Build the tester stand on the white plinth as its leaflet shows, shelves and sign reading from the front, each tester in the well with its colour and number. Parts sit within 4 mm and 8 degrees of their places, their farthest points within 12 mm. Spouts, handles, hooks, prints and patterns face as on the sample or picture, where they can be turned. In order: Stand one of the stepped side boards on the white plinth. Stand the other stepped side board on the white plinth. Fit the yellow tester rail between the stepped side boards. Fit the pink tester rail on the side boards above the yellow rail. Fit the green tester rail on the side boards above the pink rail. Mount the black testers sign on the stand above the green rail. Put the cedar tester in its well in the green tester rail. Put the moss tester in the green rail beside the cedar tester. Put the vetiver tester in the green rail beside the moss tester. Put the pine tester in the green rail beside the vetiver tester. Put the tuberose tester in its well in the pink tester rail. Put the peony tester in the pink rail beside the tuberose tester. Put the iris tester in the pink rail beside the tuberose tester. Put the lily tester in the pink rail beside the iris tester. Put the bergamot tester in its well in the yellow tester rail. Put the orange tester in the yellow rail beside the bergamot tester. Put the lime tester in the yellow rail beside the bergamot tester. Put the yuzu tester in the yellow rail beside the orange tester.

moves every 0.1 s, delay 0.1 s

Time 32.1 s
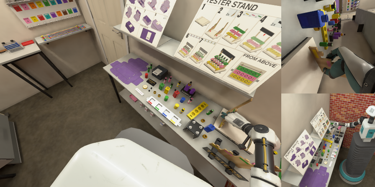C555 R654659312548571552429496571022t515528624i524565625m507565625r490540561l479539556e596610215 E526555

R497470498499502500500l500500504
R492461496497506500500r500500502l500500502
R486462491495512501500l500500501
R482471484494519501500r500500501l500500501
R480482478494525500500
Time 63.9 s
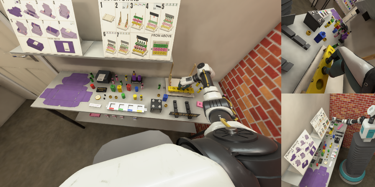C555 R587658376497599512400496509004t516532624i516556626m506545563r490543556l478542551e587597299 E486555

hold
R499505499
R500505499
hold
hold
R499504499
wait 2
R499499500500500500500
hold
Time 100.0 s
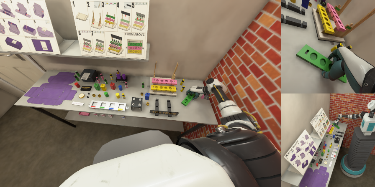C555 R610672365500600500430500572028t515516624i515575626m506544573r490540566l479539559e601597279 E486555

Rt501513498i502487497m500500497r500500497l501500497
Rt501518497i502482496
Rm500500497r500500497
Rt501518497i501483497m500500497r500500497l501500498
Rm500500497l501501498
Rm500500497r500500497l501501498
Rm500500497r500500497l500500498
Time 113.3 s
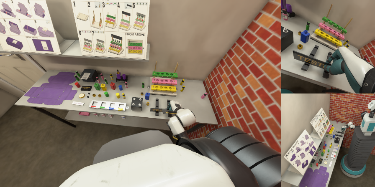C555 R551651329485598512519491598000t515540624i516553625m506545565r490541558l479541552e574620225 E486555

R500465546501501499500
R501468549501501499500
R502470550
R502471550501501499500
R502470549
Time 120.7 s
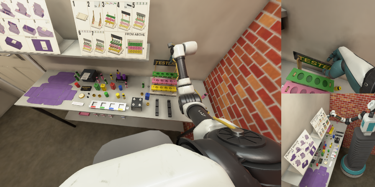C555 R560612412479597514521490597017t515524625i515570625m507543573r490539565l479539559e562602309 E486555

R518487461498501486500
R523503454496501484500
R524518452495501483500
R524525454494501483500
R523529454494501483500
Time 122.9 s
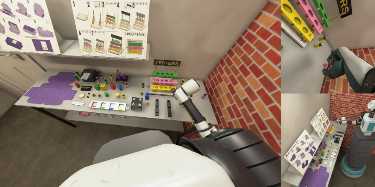C555 R594640352549587490520500598017t515524625i515570625m507543574r490540566l478539560e587617259 E486555

hold
hold
R499498500500500499500
hold
hold
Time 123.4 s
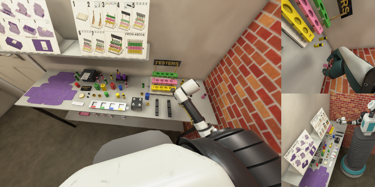C555 R594641352549587490520500598017t515524625i515570625m507543574r490540566l478539560e586617259 E486555

B502503504
B506511517
B511522534
B516533550
R493498503 B519541560
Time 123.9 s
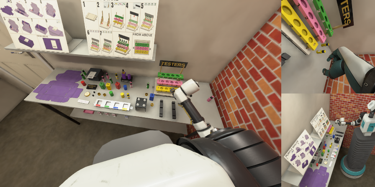C555 R592641353549587491520500598017t515524625i515570625m507543574r490540566l478539560e585617258 E486555

B520544565
B520542563
B517536555
B513527542
B508516526
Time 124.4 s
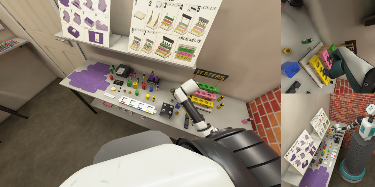C555 R595641352549586490520500598017t515524625i515570625m507543574r490540566l478539560e590617256 E486555

B504507512
B507507514
B516515529
B525524547
B532531559
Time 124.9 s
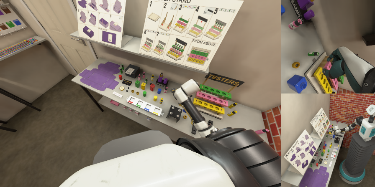C555 R592641354549587491520499598017t515524625i515570625m507543574r490540566l478539560e582618262 E486555

B535535565
B534535564
B530530557
B523523544
B514514527
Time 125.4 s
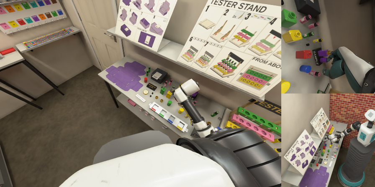C555 R594641351549586490520500598017t515524625i515570625m507543574r490540566l478539560e588617257 E486555

B506505513
B507503513
B517508527
B529514544
B537519557
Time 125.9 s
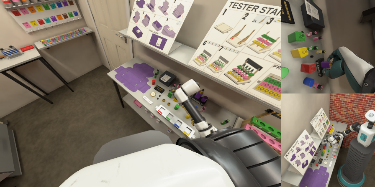C554 R592641354549587491520499598017t515524625i515570625m507543574r490540566l478539560e583618263 E486555

B542522563
B542522564
B537519557
B529515547
B520510532
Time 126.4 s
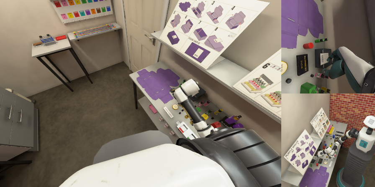C555 R594641351549586490520500598017t515524625i515570625m507543574r490540566l478539560e588617253 E486555

B509505515
hold
hold
hold
hold
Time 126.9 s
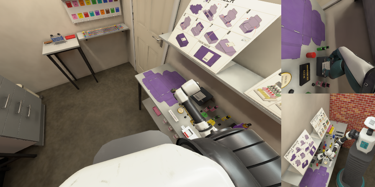C555 R594641353549587490520500598017t515524625i515570625m507543574r490540566l478539560e586617259 E486555

hold
hold
hold
hold
hold
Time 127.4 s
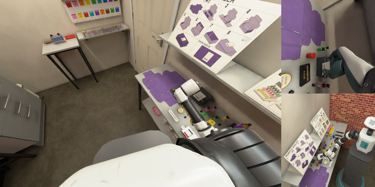C555 R594641353549587490520500598017t515524625i515570625m507543574r490540566l478539560e586617259 E486555

B503501500
B511503501
B522505501
B529507501
B529507501
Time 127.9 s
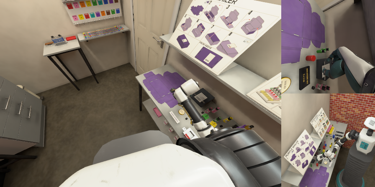C555 R593641354549587490520499598017t515524625i515570625m507543574r490540566l478539560e584618261 E486555

B520505501
hold
hold
hold
hold
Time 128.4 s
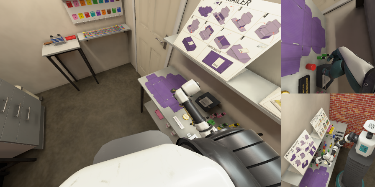C555 R594641352549587491520499598017t515524625i515570625m507543574r490540566l478539560e587616258 E486555

hold
hold
hold
hold
hold
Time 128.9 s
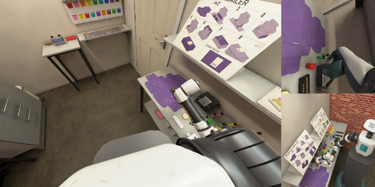C555 R594641352549587490520500598017t515524625i515570625m507543574r490540566l478539560e586617258 E486555

hold
hold
R505501507501504499500
R512504515502508498500
R521508525504514497500
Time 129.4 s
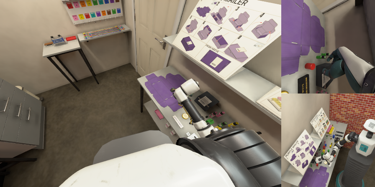C555 R595641354549586489523499597017t515524625i515570625m507543574r490540566l478539560e585617260 E486555

R528510531505518496500
R533511536506521495500
R536511538506522495500
R535510537506520495500
R533509534505519497500
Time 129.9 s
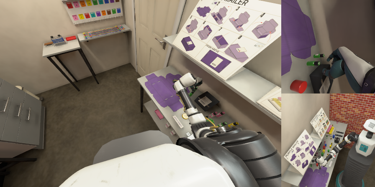C555 R613648371550584479555488582017t515524625i515570625m507543574r490540566l478539560e574617281 E486555

R529508528504516499500
R524506522503513501500
R514507512
R505507504501503500500
R500505498
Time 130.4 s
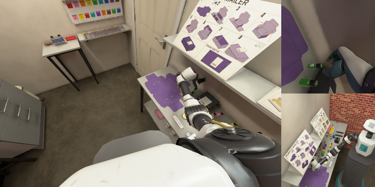C555 R622653380545585473570486570017t515524625i515570625m507543574r490540566l478539560e569610297 E486555

R499501498
R499499498
hold
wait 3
R500497498
hold
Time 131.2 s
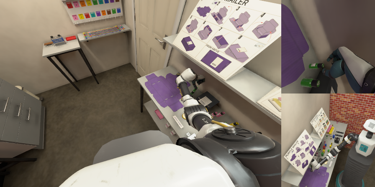C555 R622653380545585473570485570017t515524625i515570625m507543574r490540566l478539560e569610297 E486555

hold
hold
R499506498
R500514498500499500500
R500517497
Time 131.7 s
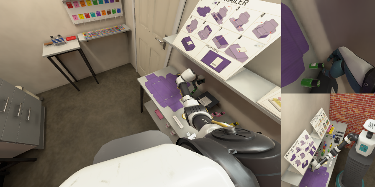C555 R623656380545585473569485570017t515524625i515570625m507543574r490540566l478539560e568610297 E486555

R500512498
R500506498
hold
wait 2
Rt500506500i500495500
hold
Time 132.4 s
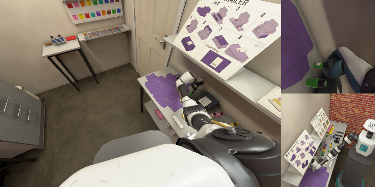C555 R623660380545585474569485571017t515524625i515570625m507543574r490540566l478539560e568611297 E486555

hold
Rt500505500i501495500
Rt500504500i501495500
Rt500505500
Rt500502499i500498499
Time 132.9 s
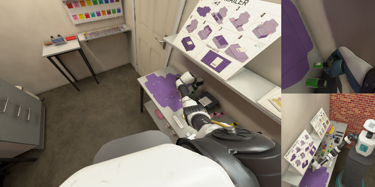C555 R623660380545585474569485571007t515531625i516563626m507543574r490540566l478539560e568611297 E486555

Rt500506498i500494498m500500499r500500499l500501499
Rt501509497i501491497m500500497r500500497l501500497
Ri501492498l501501497
R499493499m500500497r500500497
R499484499t500508498m500500497r500500497l501501498
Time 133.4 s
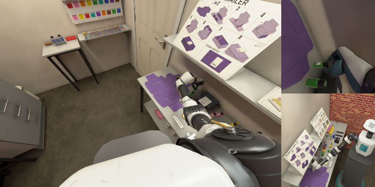C555 R623660380545585473569485571005t516533624i515562625m507543572r490540563l479539557e568611297 E486555

R493475498501497499500m500500497l500500498
R482470497502492497500m500500497r500500497l500500498
R468471494502485497500
R457473491502480497500m500500497r500500497l500501498
R452476486501476499500
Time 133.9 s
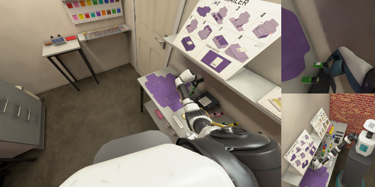C555 R615648379551584482558481579005t515533624i515562625m507544568r490540560l479540554e570616286 E486555

R451477482500475500500m500500497r500501497l500501498
R453478479498475501500
R454479476498474501500m500501498l500501498
R455480475498474501500r499501499
R455480473498474501500
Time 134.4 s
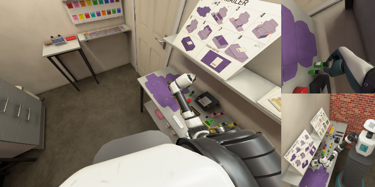C555 R592638371554584505519482596005t515533624i515562625m507544564r490541557l478542551e574622267 E486555

R456481473497476501500
R458482473497476501500m500501499r500502499
R464484476498479501500
R470486480499482501500
R477489485499487501500
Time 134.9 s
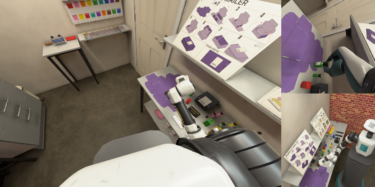C555 R572629359548585523481485597006t515533624i515562625m507545563r490543556l478542551e575624255 E486555

R484493490499490501500
R490496494499494501500
R495498498
hold
hold
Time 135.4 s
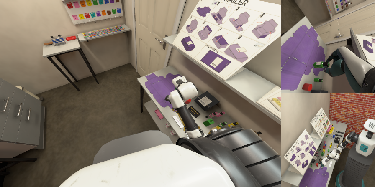C555 R566627355544585527469486594006t515533624i515562625m507546563r490543555l478542551e576623253 E486555

R498498500
hold
B495498494
B487494484
B477490473
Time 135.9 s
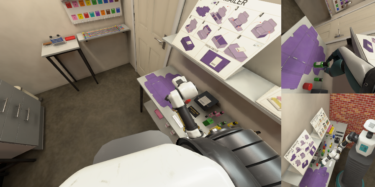C555 R567627355544586527469486594006t515533624i515562625m507546563r490543555l478542551e577623251 E486555

B469487463
B463484455
R500498497 B458482450
B456482448
B456482447
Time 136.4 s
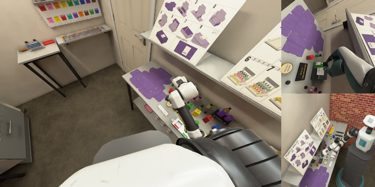C555 R566627355544586527469486594006t515533624i515562625m507546563r490543555l478542551e575623252 E486555

B459483449
B464485455
B470488464
B478491474
B487494484
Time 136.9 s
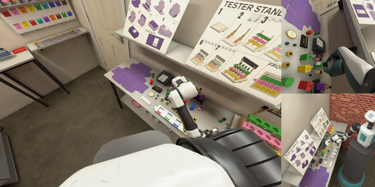C555 R566627356544586528469485594006t515533624i515562625m507546563r490543555l478542551e573624254 E486555

B495497493
B496496493
B492491486
B485485476
B479480469
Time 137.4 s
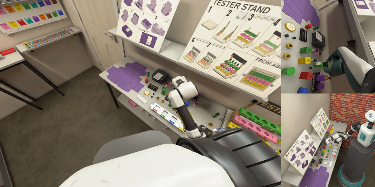C555 R567627355544586527469486594006t515533624i515562625m507546563r490543555l478542551e576624252 E486555

B474476462
B472473458
B470472455
B470472454
B470472454
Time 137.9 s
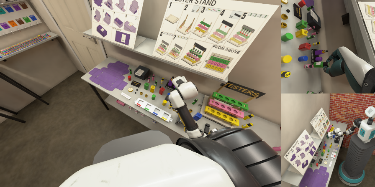C555 R566627355544586527469486594006t515533624i515562625m507546563r490543555l478542551e575623252 E486555

B473474458
B476477463
B479480468
B484485475
B490490484
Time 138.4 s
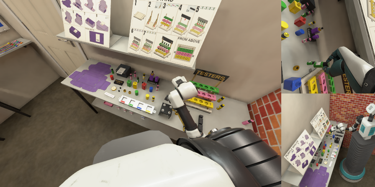C555 R566627355544586527469486594006t515533624i515562625m507546563r490543555l478542551e573624254 E486555

hold
hold
hold
hold
hold
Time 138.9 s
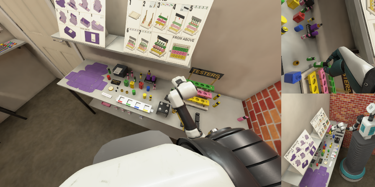C555 R566627355544586527469486594006t515533624i515562625m507546563r490543555l478542551e575624253 E486555

hold
hold
hold
hold
R501502505498495499500
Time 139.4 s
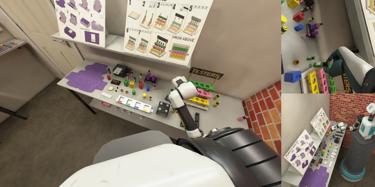C555 R566627355544586527469486594006t515533624i515562625m507546563r490543555l478542551e575623253 E486555

R505505510496489498500
R511510517492482497500
R514512521490476498500
R518511522489473498500
R520508521488471499500
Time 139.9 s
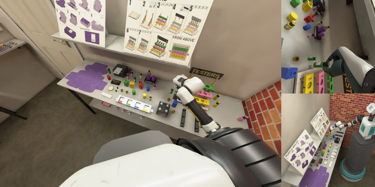C555 R572633363539588529441499580006t515533624i515562625m507546563r490543555l478542551e600605260 E486555

R520502520489472501500
R522497518490473502500
R523491516492474503500
R524486513494475503500
R525482511496475505500
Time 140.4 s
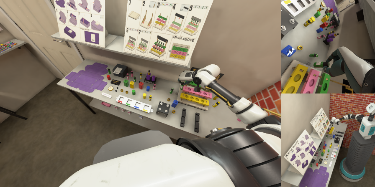C555 R583632371523593529411508545006t515533624i515562625m507546563r490543555l478542551e615580272 E486555

R527479509498474507500
R528478509502472509500
R531478509505471510500
R529484509509473510500
R527490508511476509500
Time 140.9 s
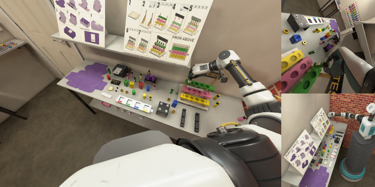C555 R598622377495592538400494501006t515533624i515562625m507546563r490543555l478542551e611578284 E486555

R522498506511480508500
R516505504509484506500
R508511501506491503500
R502511499
R500507497
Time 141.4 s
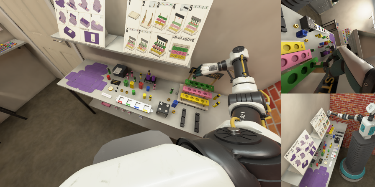C555 R604625379477585547404486477006t515533624i515562625m507546563r490543555l478542551e602580295 E486555

R499502497
hold
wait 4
R498498498
R498498497
hold
